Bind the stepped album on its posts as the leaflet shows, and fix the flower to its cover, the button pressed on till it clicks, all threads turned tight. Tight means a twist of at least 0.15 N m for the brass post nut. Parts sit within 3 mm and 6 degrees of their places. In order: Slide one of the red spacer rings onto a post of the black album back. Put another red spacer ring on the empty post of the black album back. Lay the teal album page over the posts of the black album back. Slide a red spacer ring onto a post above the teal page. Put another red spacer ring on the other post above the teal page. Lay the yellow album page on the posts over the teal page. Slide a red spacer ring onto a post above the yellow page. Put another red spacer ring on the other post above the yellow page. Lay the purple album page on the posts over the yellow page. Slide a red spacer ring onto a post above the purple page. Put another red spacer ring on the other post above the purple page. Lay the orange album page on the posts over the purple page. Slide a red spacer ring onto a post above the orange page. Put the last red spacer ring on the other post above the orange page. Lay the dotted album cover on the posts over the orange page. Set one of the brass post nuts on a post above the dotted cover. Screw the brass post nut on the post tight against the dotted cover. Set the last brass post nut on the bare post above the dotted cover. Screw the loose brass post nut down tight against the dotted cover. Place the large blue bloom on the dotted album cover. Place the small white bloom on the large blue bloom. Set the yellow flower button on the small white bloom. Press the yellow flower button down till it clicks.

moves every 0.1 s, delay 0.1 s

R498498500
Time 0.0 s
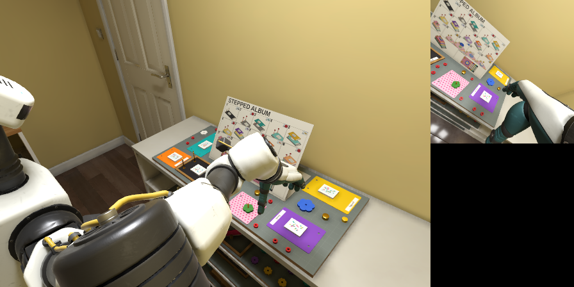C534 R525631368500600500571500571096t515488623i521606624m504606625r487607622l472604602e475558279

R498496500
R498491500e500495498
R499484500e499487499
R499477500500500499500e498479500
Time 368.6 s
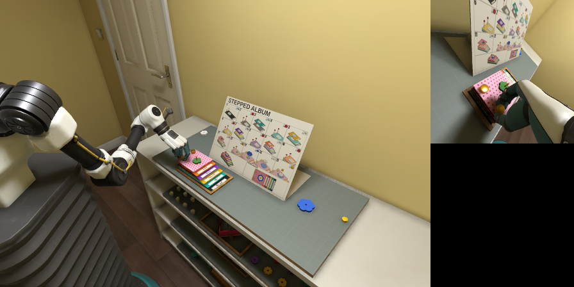C534 R446677480500600500590500457013t515532624i524560626m506560625r490543556l478542550e398640415

R500497500500456500500t499497500i500503500m500504500
R499497499500448500500t499495500i500508500m500506500r500499501l500500501
R499498499500446500500t499496499i500507499r500498503l501498503
R499499499501446500500t500498499i499504499r500497505l501498505
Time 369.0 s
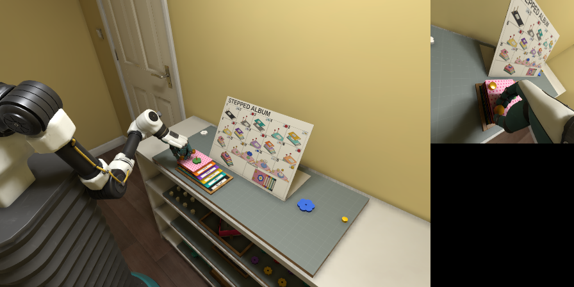C534 R446676480499600499598501519023t515527625i525566626m506566625r490543557l478542551e401645397

R499499500501446500500i499500500m501501500r500498506l500499503
R499498500501445500500t500501500r500499504l500499505
R499498500501446500500
R498498500501447501500r500500502l501500504
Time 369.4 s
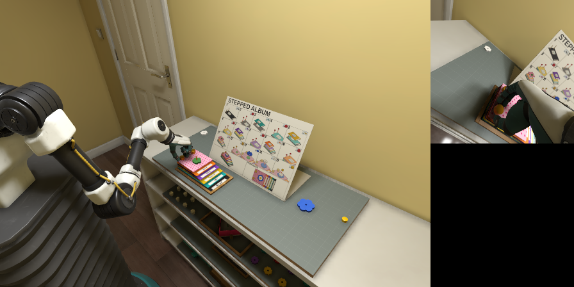C534 R446676480500600499564501577026t515526624i524567626m506567625r490540562l478540556e413644384

R498498500500449501500r500500502l501500502
R498498501500451501500r500500502
R499499501500452501500r500500502
R499498501500453501500
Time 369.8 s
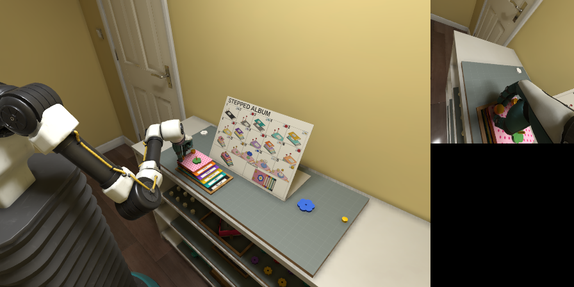C534 R446676480501600499487501599025t515527624i524567626m507567625r490540565l479539559e438630378

R500498500500453501500
R499498500500453501500
R499497501500450501500
R499497501500449501500
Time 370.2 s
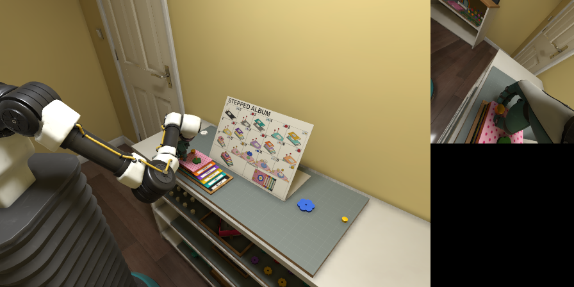C534 R446676480502600500434501575025t515527624i524567626m507567625r490540566l479539559e443626387

R499498501500447501500
R498498500499452501500
R497497500499471501500
hold
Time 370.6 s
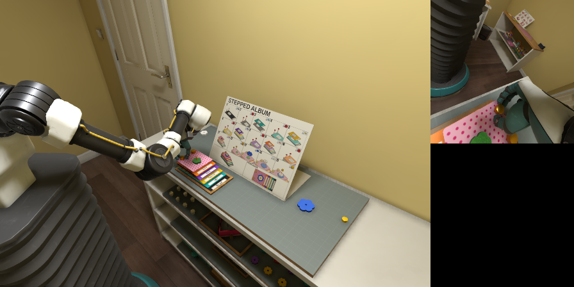C534 R446676480500600501400500508025t515527624i524567626m507567625r490540566l479539559e436625411

hold
hold
hold
hold
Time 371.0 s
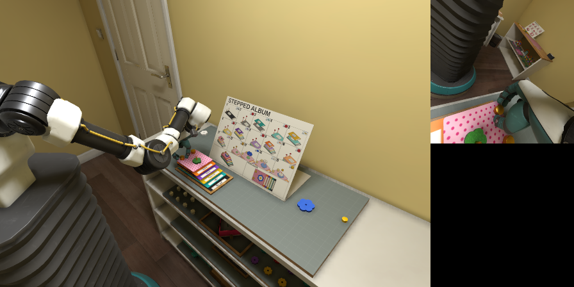C534 R446676480500600500400500505025t515527624i524567626m507567625r490540566l479539559e436625412

R499498499
hold
hold
R499499499t500501500i500497499m500498500
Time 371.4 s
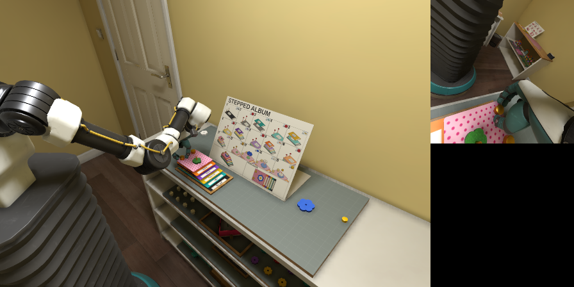C534 R446676480500600500400500505025t515527624i524567626m507567625r490540566l479539559e436625412

Rt500504500i500494499m500495500
R499499499500501499500i500495500
Ri500496500m500495500
R499498499500501500500t500503500i500496500m500495500
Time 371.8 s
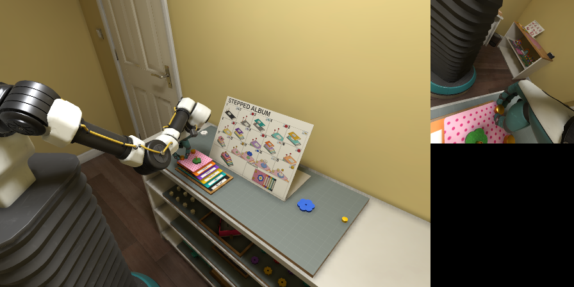C534 R446676480501600500400501506018t515530624i524562625m507563625r490540566l479539559e436625411

R499498499500505500500t500499500i500499500m500499500
R500499499500523500500t500507498i499497499m500497498r500500499l500500499
R500500499500542500500t501514496i499494498m499494497r500500497l500500497
R500499498500551500500t502518494i499492497m499492496l501500497
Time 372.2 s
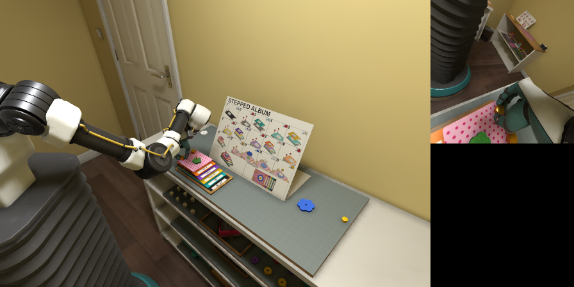C534 R446677480501600499406501535014t515532624i524561625m506561625r490540565l479539558e440626402

R499499499501553500500t502515495i498491497r500500497
R498499499501551500500t503515495i498490497m500491496r500500497l501501497
R498498500501550500500
R498498500500549500500r500500497
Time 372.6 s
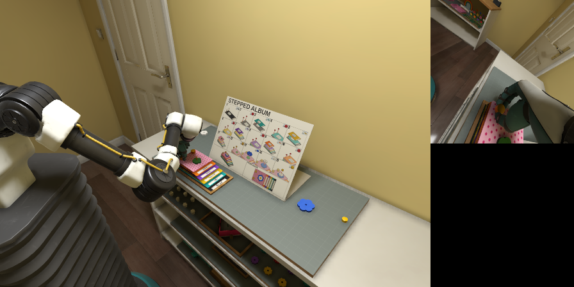C534 R446677480500600499446501584013t514533623i524561625m506561625r490540561l479540555e443626386

R498498500500548500500r500501497l500500498
R499498500501549499500
R499498500501551499500
R499498500500552499500m500492497r500501498l500501498
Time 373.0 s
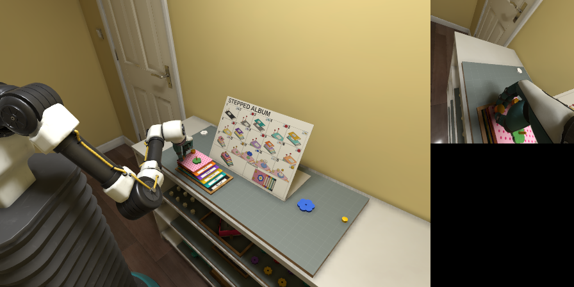C534 R446677480499600500513500599013t515533623i524560625m506561625r490541558l479540553e433634377

R499498500499553499500
R499498500499554499500
R499499500499555499500r499501499l500501499
R499499500499555499500
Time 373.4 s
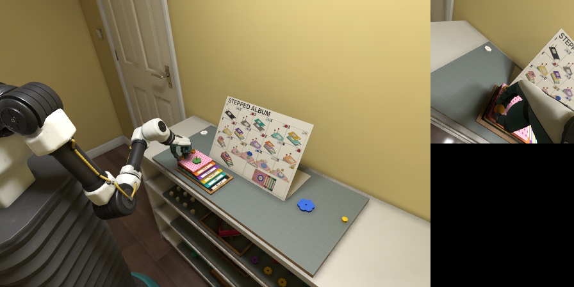C534 R446677480499600500584501555013t515532624i524560625m507560625r490542557l478541551e406645390

R499498500499555500500
R499498500500555500500
R499499500500555499500
R499498500499548499500
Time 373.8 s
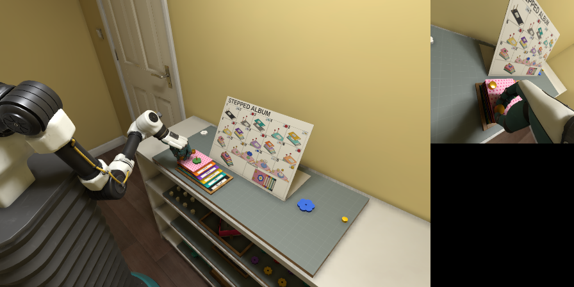C534 R446677480499600501599501489013t515532624i524560625m507560625r490542556l478542551e399644404

R499498499499529500500
hold
hold
R499497499500496500500t502515495i498492497m499494497r500501500
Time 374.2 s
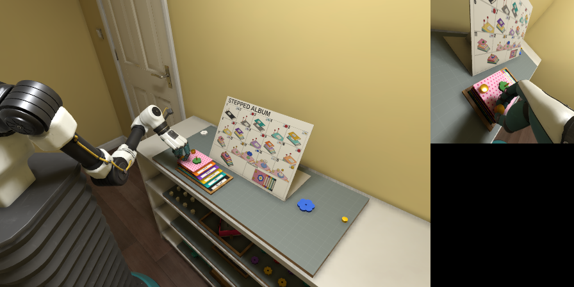C534 R446677480500600500590500455013t515532624i524560625m507560625r490542556l478542551e398640415

R499496499501489500500t501507498i499496499m500497499
R499496499501473500500t500499500i500501500m500501500r500499500
R500497499500456500500t500497500i500502500m501503500r500499500
R500497499500447500500t499496500i500504500m500505500
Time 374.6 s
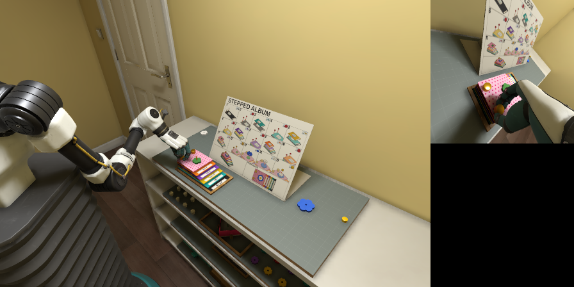C534 R446676480500600500600500490017t516529624i524561625m506562625r490542556l478542551e398643406

R499497500501446500500
R499498500501447500500m500502500
R499499500500446500500i500503500m500502500r500500503l501498502
R499499500500445500500r500499503l501498505
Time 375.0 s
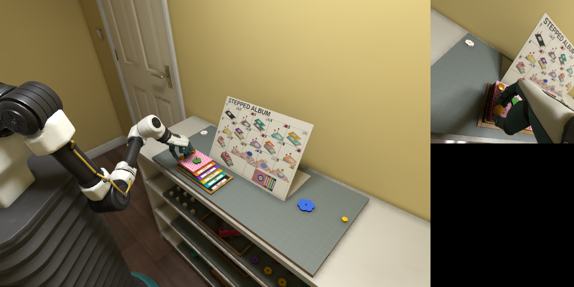C534 R447676480500600499578501562023t515527624i524565625m507565625r490542557l478541551e408645388

R498499500501445501500r500499507l500499504
R498498500501447501500m500501500l500499503
R498498500500449501500r500500504l500500503
R499498500500450501500t500500501r500500502l500500503
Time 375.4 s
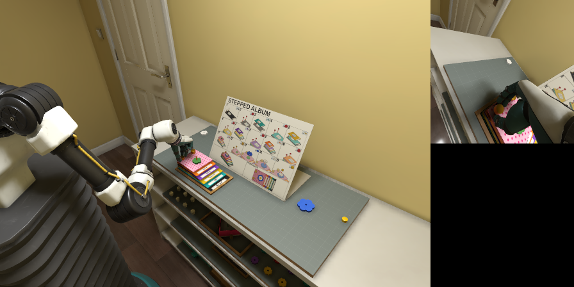C534 R446676480501600499514501599025t515527624i524567625m506567625r490540563l478539556e430636378

R499499500500452501500r500500502
R499498501500453501500r500500502l501500502
R499498501500453501500
R499498500500453501500
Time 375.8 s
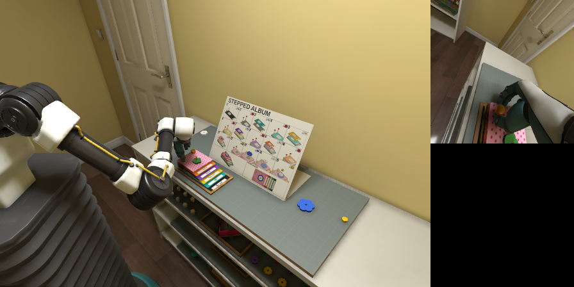C534 R446676480501600499455501589025t515527625i524567625m507567625r490540566l478539559e441628380

R499498500500451501500
R499498500499449501500
R499498501499447501500
R498498500499453501500
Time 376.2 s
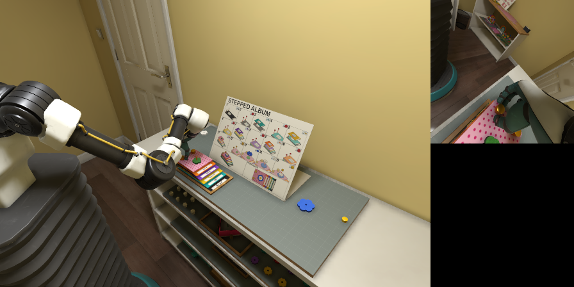C534 R447676480501600500408501538025t515527625i524567625m507567625r490541566l479539559e441626397

R497497500499471501500
R498497499499489500500
hold
hold
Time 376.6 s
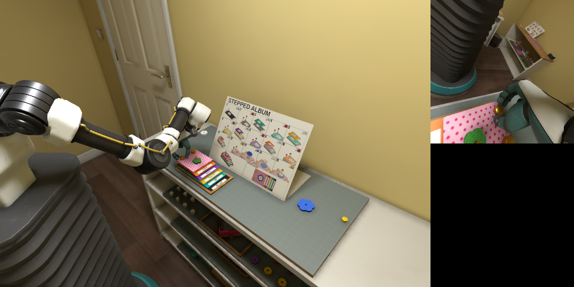C534 R446676480500600500400500504025t515527625i524567625m507567625r490541566l479539559e436625412

R499499499500501500500t500504500i500497500m500498500
Rt500506500i500495500m500496500
R499499500500501500500t500506500i500495500m500496501
R499499499500502500500t500501500i500494500m500496501
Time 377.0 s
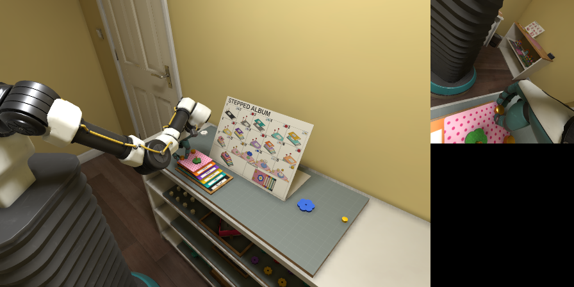C534 R446676480500600500400500505019t515530625i524563626m506564625r490541566l479539559e436625412

Rt500500499i500494500m500495500
R499498499500505500500i499499499m500494499
R499499499500522499500t501508498i499498499m500497499
R500499499500542499500t501516496i499495498m499496497r500500497l500500498
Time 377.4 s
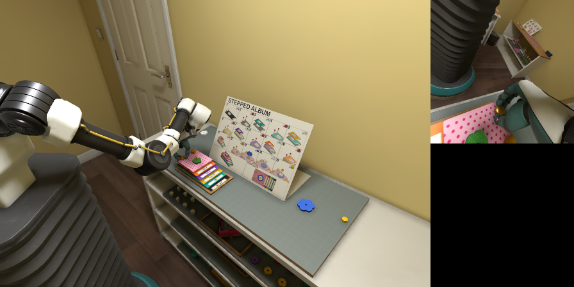C534 R446676480500600500401500512016t515529625i524560625m507561626r490541566l479539559e436625411

R500499498500552500500t502522493i499491497m499493496
R499498498501552500500i498490497m499492496r500500497l501500497
R498498499501550500500t504518494m500491496r500500497
R498498500501550500500l501501498
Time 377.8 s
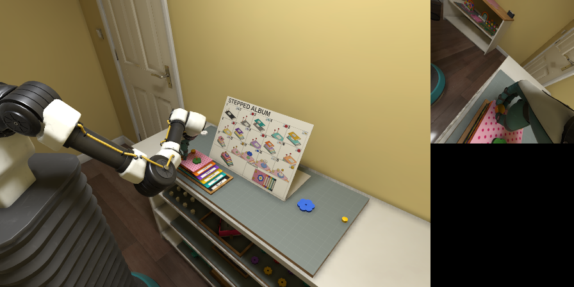C534 R447677480500600499432501574012t513533624i525560625m506561625r490540563l479539556e443626390

R498498500501548500500t505518494r500500497l500500498
R498498500501548500500l500500498
R499498500500548499500r500500497l500500498
R499498501500550499500
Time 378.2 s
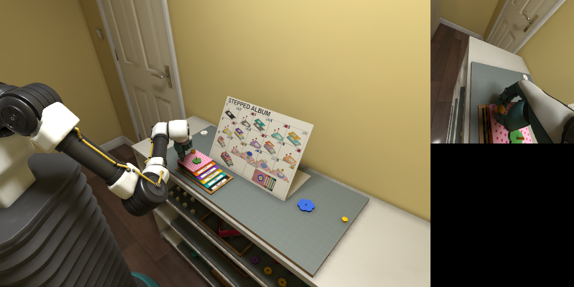C534 R446677480499600500495500600012t514533624i524560626m506561625r490540560l479540554e438631377

R499498501500552499500i498490496r500501497l500501498
R499498500500554499500
R499499500499555499500
R499499500499555499500
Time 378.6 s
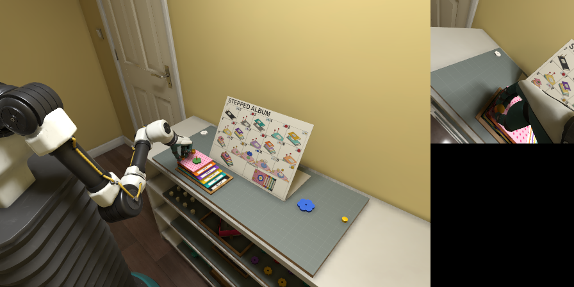C534 R446677480499600500571501571012t514533624i525560625m506560625r490541557l478541552e411644385

R499498500499556499500r499501499l500501499
R499498500499555499500
R499499500499554499500t504518495m500493497r500502499
R500499500500554499500t504513496i498492498m500495498
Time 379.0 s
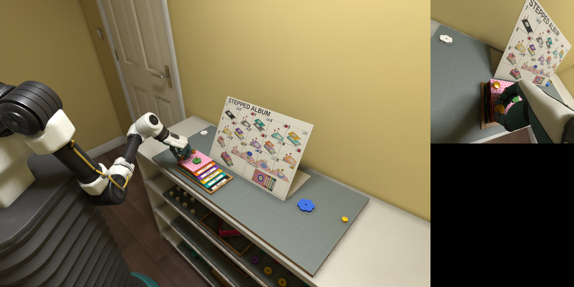C534 R446677480499600500600501499012t514533624i525560625m506560625r490542556l478542551e398644404

R500498500500548500500
R499498499499529500500t504516495i497491497m499494497
R499498499499510500500t504518494m499493497
Rt504516495m500494498
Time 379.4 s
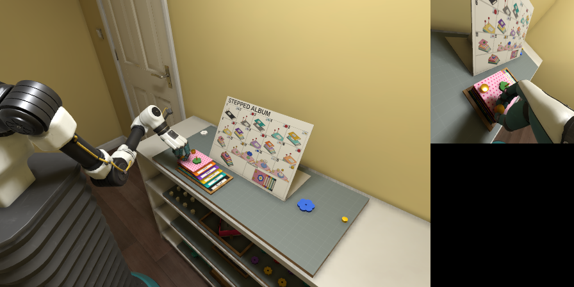C534 R446677480500600500590500456012t515532624i524560625m506560625r490543556l478542551e398640415

Rt504517495
Rt503515495i499492497m500495498
R499497499500498500500t501507498i499496499m500498499
R499496500500493500500t499500500i499500500m499500500
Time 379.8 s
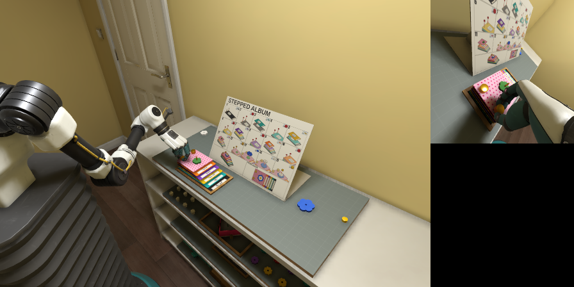C534 R446677480500600500590500457013t516532624i524560625m506560625r490543556l478542551e398640415

R500496500501478500500t499497500i499502500m500503500
R500497499501461500500t500496500i500504500m500505500
R499498498500449500500t500495499i500505499m500506499r500499502l500499501
R498498499500447500500m500504500r500498506l501498505
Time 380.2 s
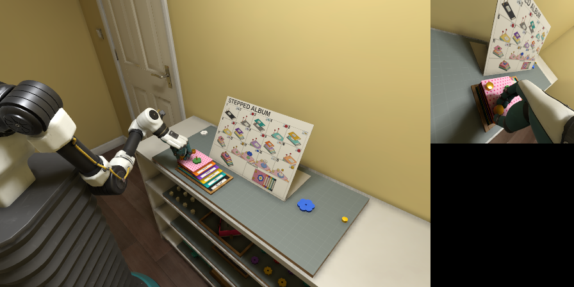C534 R446676480499600499600501503022t515528624i524565625m506565625r490543556l478542551e399644403

R499498500501446500500t500498500r500499504l500498504
R499498500501446500500t500500501r500497504l500500504
R499499500501446500500t500501500r500498504l500499504
R499499500501446500500t500501500l501499504
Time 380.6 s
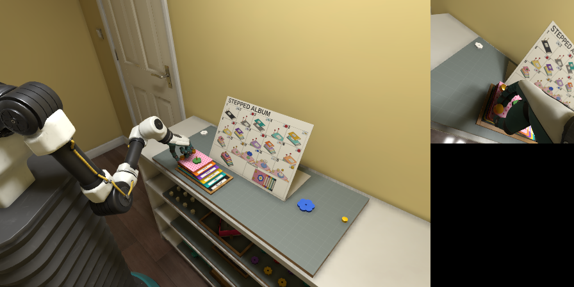C534 R446676480500600499569500573026t515526625i523567625m506567625r490539562l478540556e411644386

R499498500500447501500
R498498500500447501500r500500502
R498498500500449501500l500500501
R499499500500452501500r500501501
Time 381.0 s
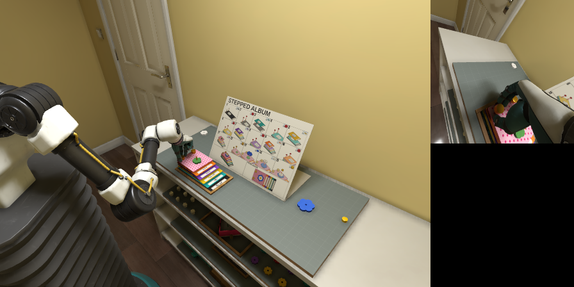C534 R446676480501600499509501600026t515526624i523567625m506567625r490539565l479539559e428637378

R499498501500454501500r500501501
R499498500500453501500
R499498500500452501500
R500498501500451501500
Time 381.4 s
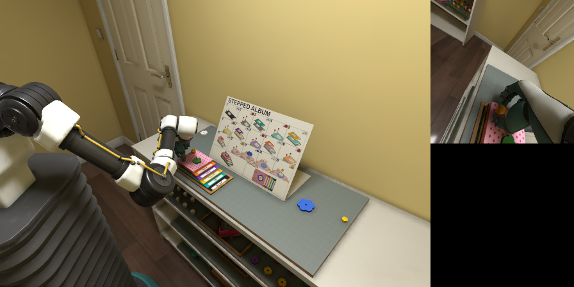C534 R446676480501600499445501584026t515526624i523567625m506567625r490540566l479539560e442627382

R499498501500449501500
R499498501500448501500
R498498500499450501500
R497497500499466501500
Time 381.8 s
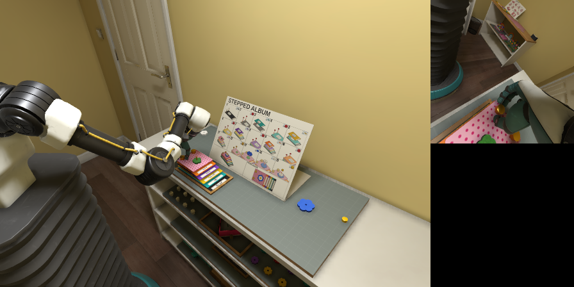C534 R447676480501600501403500526025t515526624i523567625m506567625r490540566l479539560e440626401

R497497499499485500500
hold
hold
hold
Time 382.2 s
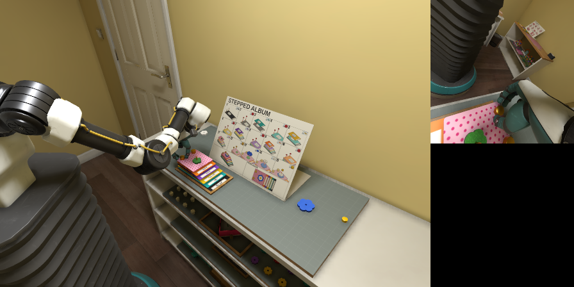C534 R446676480500600500400500505025t515526624i523567625m506567625r490540566l479539560e436625412

Rt500505500i500497501m501495500
R499499500500501500500
Rt500505500i500496500m500495500
R499499499500501500500t500499500i500494500m500495500
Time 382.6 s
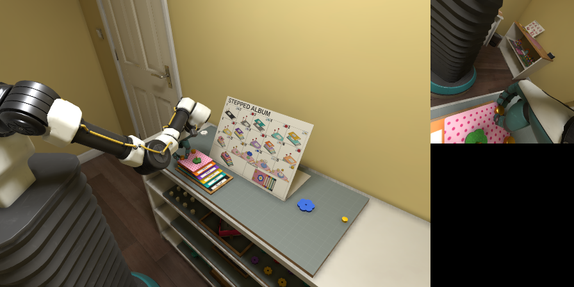C534 R446676480500600500400500505019t515529625i523564626m507563625r490540566l479539560e436625412

R499498499500501500500i500494500m500499500
R499498499500502500500i500494500
Ri500493499
R500498499500505500500t501511498i499495498m499494498r500500499l500500499
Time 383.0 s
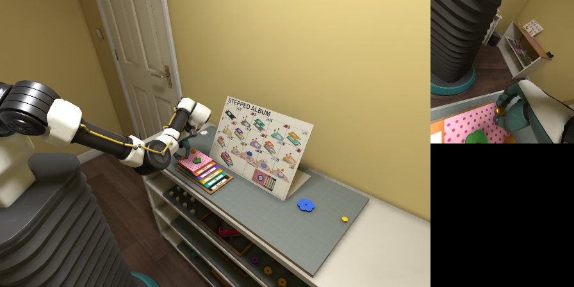C534 R446676480500600500400500507018t515528625i524559626m507562626r490540566l479539560e436625411

R500499499500523500500t501519494i498492496m499490496r500500497l501500497
R500499499500542499500t502525492i497489495m499488495
R500499499500551500500t503524491i497487495m500487494r500500497l501501497
R500499499501552500500r500500497l501501497
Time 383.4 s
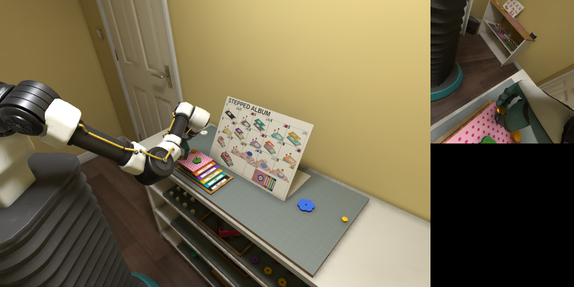C534 R446677480501600499411501545013t515532624i523558625m506561625r490540563l479539557e440626401

R500498500501551500500
R499498499501549500500i498487495r500500497l500500498
R499498499500547500500t502522492m498486494l500500498
R499499499500547499500r499500497l500500498
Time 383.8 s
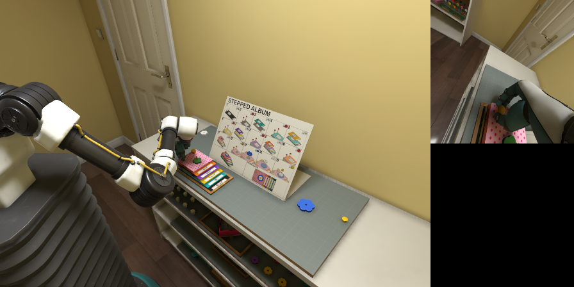C534 R446677480499600500462500593012t515532624i523558625m507561625r491540560l479540554e442627382

R500499499500549499500
R500499499500551499500
R500499499499552499500r500501499l500501499
R500499499499554499500
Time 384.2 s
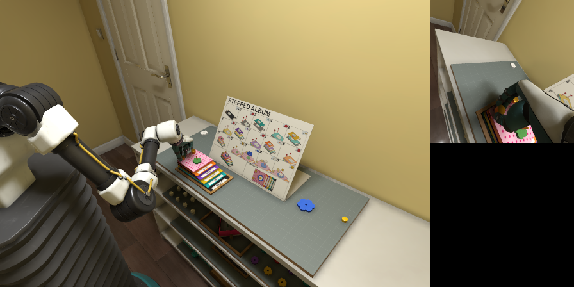C534 R446677480499600501530500595012t515532624i524558625m505560625r490540558l479540552e428637378

R500499498499555499500
R500499498499556499500t501523491r500501499l500501499
R500499498499555499500
R500499498499555500500
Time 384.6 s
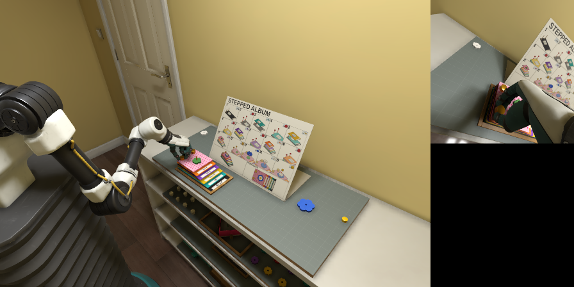C534 R446677480499600501589500546012t516532624i524558625m505560625r490541557l478541551e406645390

R499499498499554500500t500523491i498488495m500488494r500502499
R499499498499554500500
R499498498499548500500
R498498498499528500500t500521493i498491497m500490496
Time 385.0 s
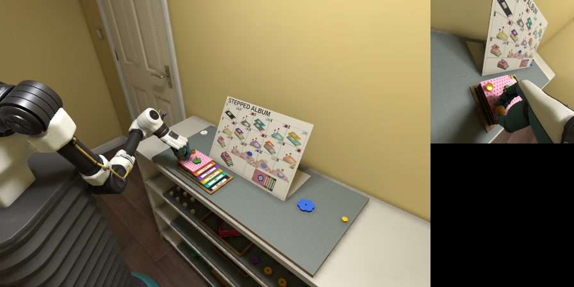C534 R447677480500600501593500464012t516531624i524557625m506559625r490543556l478542551e398641413

R498498498499510500500t499519494i498493498m500491496
Rt500521492i498492497m499489495
Rt501524491i497490496m499488494
hold
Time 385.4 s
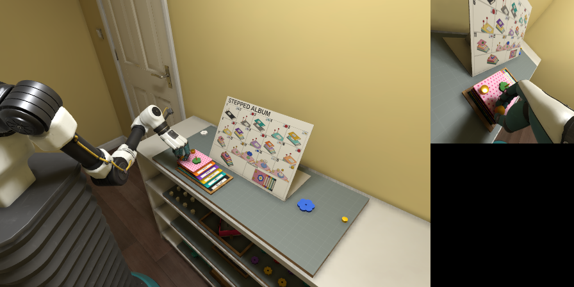C534 R446677480500600500589500455012t515531624i524557625m506560625r490543556l478542551e398640416

Rt501522492i498491497m499489495
R499498499500497501500t500510497i499496499m499495498
R499496499500492501500t500499500i501500500m500501500
R499496499500477501500t500497500i500502500m500503500
R499497499501460500500t500496500i500504500m500504500
